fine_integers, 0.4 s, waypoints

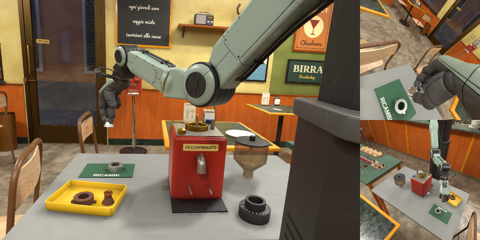R 529 583 221, 1 1 -100, 72 70 1, 13, tips 20 40 148, 31 72 150, 8 72 150, -13 51 67. Camera -325 216 418, 97 11 -21, 12 -99 5
52938,58349,22071,12207,28895,161,1269,1983,4005,14795,3078,7185,14973,824,7183,14982,-1342,5146,6713

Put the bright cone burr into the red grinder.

50284,43258,27517,12399,28882,64,42,2080,5232,14411,2964,6661,14810,795,6468,14678,-1340,5150,6706
